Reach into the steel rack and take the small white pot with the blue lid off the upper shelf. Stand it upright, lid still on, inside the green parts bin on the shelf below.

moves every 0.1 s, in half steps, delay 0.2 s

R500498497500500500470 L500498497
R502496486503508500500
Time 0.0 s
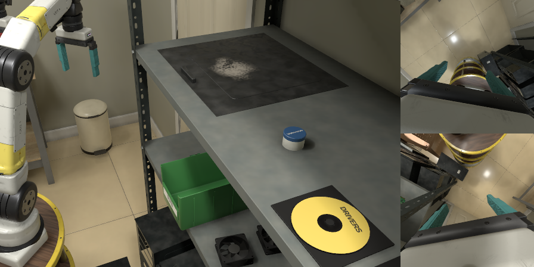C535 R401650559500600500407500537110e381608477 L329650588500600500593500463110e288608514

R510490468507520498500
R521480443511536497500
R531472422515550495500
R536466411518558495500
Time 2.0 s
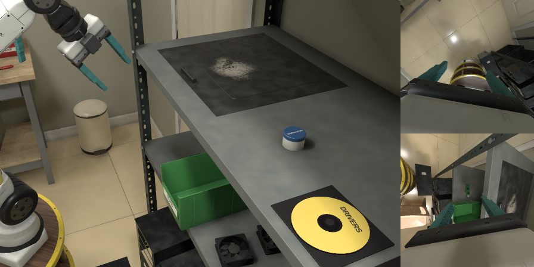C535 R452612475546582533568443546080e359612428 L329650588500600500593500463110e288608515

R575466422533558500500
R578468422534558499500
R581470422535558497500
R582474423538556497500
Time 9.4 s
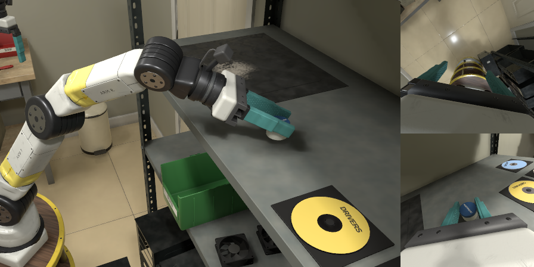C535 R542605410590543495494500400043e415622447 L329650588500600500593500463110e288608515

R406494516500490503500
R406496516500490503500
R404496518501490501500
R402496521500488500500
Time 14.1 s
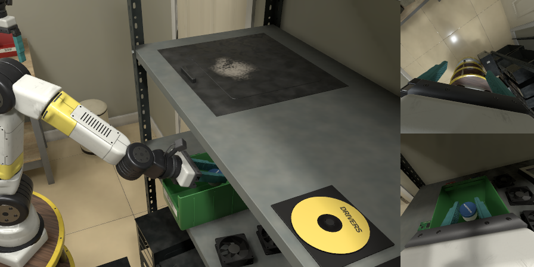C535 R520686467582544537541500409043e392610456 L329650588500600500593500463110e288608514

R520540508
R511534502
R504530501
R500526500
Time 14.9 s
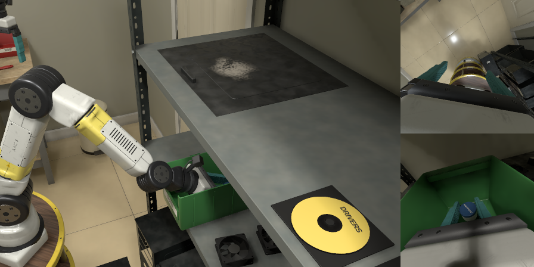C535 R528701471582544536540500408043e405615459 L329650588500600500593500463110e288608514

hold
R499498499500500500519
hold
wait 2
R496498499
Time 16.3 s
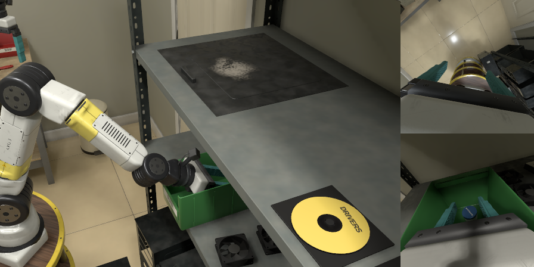C535 R524690469582544536540500408062e394611457 L329650588500600500593500463110e288608514

R435454470
R427462467
R419468463
R415474462
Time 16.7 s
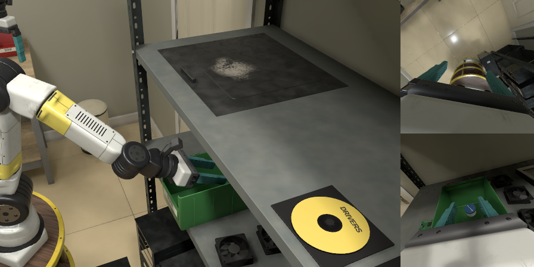C535 R511680463583544536540500408062e377607453 L329650588500600500593500463110e288608515

R412482462e419496496
R412488459
R412490459
R414492461
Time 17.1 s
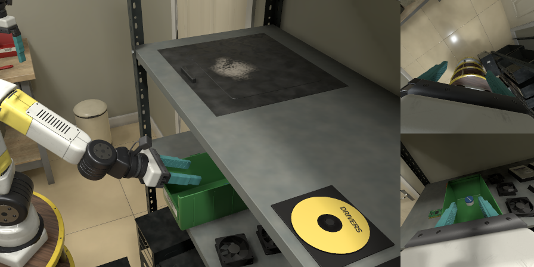C535 R493675455583544535539500408062e358606451 L329650588500600500593500463110e288608515

R415492462
R427494467
R444494472e460506517
R465496481e481502521
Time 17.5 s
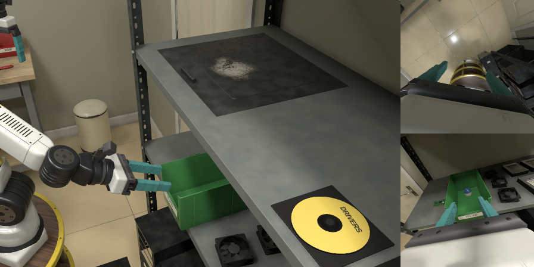C535 R474673447583544535539500408062e341608452 L329650588500600500593500463110e288608515

R486498492
hold
hold
hold
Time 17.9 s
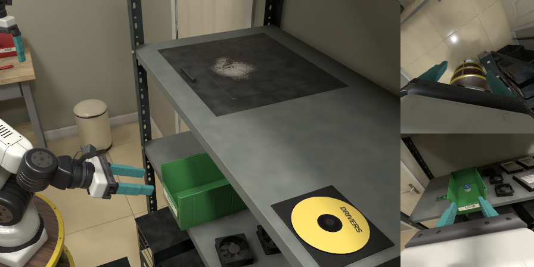C535 R468673445582544536540500408062e339609455 L329650588500600500593500463110e288608515

hold
hold
hold
hold
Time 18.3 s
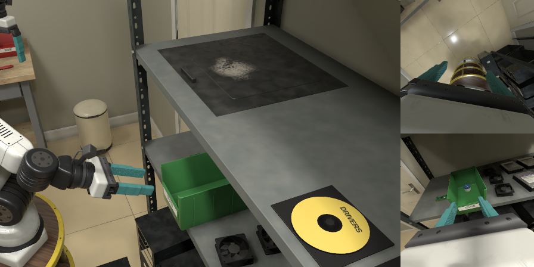C535 R468673444582544536540500408062e339609455 L329650588500600500593500463110e288608515

hold
hold
hold
hold
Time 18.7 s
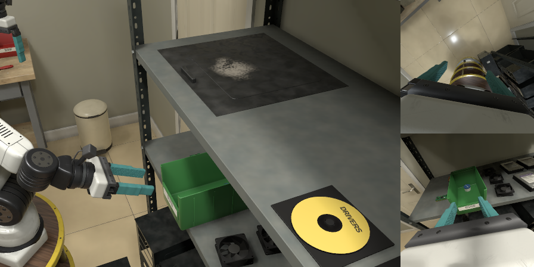C535 R468673444582544536540500408062e339609455 L329650588500600500593500463110e288608515

done
